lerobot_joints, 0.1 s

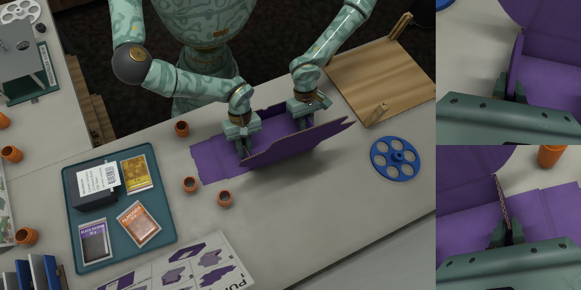R joints 92 21 -117 93 68 -73 119, 559 -108 21, 50 -6 -86, -12 -99 0, 15. L joints 96 22 -121 92 68 -63 103, 572 113 24, 50 0 -87, -8 -100 -5, 13. Torso joints 324. Camera 851 -346 907, -36 18 -92, 42 91 1
{"right_j1.pos": 92.3, "right_j2.pos": 21.1, "right_j3.pos": -117.4, "right_j4.pos": 93.4, "right_j5.pos": 68.4, "right_j6.pos": -72.8, "right_j7.pos": 119.1, "right_grip.pos": 14, "left_j1.pos": 95.6, "left_j2.pos": 21.6, "left_j3.pos": -121.5, "left_j4.pos": 91.7, "left_j5.pos": 68.1, "left_j6.pos": -62.8, "left_j7.pos": 103.5, "left_grip.pos": 12, "t1.pos": 323.7}

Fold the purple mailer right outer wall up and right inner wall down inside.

{"right_j1.pos": 92.3, "right_j2.pos": 21.0, "right_j3.pos": -117.3, "right_j4.pos": 93.0, "right_j5.pos": 68.5, "right_j6.pos": -72.6, "right_j7.pos": 118.7, "right_grip.pos": 14, "left_j1.pos": 94.0, "left_j2.pos": 20.7, "left_j3.pos": -122.0, "left_j4.pos": 90.1, "left_j5.pos": 65.9, "left_j6.pos": -63.1, "left_j7.pos": 105.2, "left_grip.pos": 12, "t1.pos": 322.9}
